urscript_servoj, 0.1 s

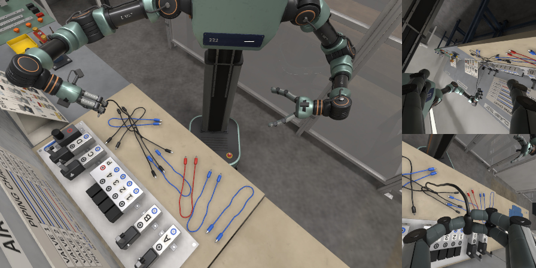R joints 16 73 84 115 -106 -65, 423 -448 1164, -3 67 -74, 34 70 62, 6, tips 0 -14 129, 12 10 130, -12 10 130. L joints -14 51 116 -62 86 27, 302 186 1064, -23 -91 -35, 93 -10 -36, 126, tips 0 75 145, 12 -74 147, -12 -74 147. Torso joints 803. Base. Camera 869 -109 1780, -51 0 -86, -4 100 2
servoj([0.2736, 1.2800, 1.4692, 2.0148, -1.8435, -1.1267]) # right
rq_move(242) # right
set_thumb([0.000, -0.014, 0.129]) # right
set_index([0.012, 0.010, 0.130]) # right
set_middle([-0.012, 0.010, 0.130]) # right
servoj([-0.2459, 0.8908, 2.0265, -1.0736, 1.4937, 0.4778]) # left
rq_move(0) # left
set_thumb([0.000, 0.075, 0.145]) # left
set_index([0.012, -0.074, 0.147]) # left
set_middle([-0.012, -0.074, 0.147]) # left
set_torso([0.803])
set_base([0.000, 0.000, 0.0000])

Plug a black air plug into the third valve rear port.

servoj([0.3448, 1.2579, 1.4548, 2.1608, -1.8082, -0.8860]) # right
rq_move(255) # right
set_thumb([0.000, 0.004, 0.116]) # right
set_index([0.012, -0.005, 0.121]) # right
set_middle([-0.012, -0.007, 0.120]) # right
servoj([-0.2461, 0.8916, 2.0264, -1.0732, 1.4932, 0.4770]) # left
